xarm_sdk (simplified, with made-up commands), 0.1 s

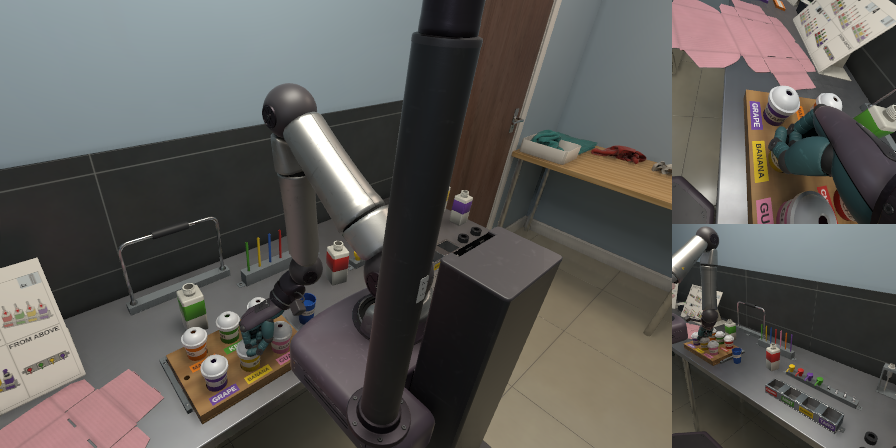R 320 137 87, -16 11 -98, 50 87 2, 0, tips 35 65 102, 21 42 64, 6 40 63, -10 38 59, -22 37 55. Base. Camera -253 426 828, 64 -57 -52, -64 -77 5
arm.set_servo_cartesian([319.7, 136.7, 87.3, 178.7, -11.2, 150.5])
arm.set_gripper_position(0)
arm.move_thumb(35.1, 65.0, 101.5)
arm.move_index(20.9, 41.8, 63.6)
arm.move_middle(5.7, 39.9, 62.6)
arm.move_ring(-10.0, 37.5, 58.6)
arm.move_little(-22.1, 37.1, 54.8)
base.move(0.0, 0.0, 0.0)

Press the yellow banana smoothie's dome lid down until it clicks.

arm.set_servo_cartesian([317.7, 135.8, 86.1, 179.9, -12.0, 150.2])
arm.move_thumb(34.8, 65.1, 101.4)
arm.move_index(20.9, 41.9, 64.0)
arm.move_middle(5.7, 41.3, 67.9)
arm.move_ring(-10.0, 37.8, 59.2)
arm.move_little(-21.1, 36.5, 55.3)
base.move(0.0, -0.1, 0.0)
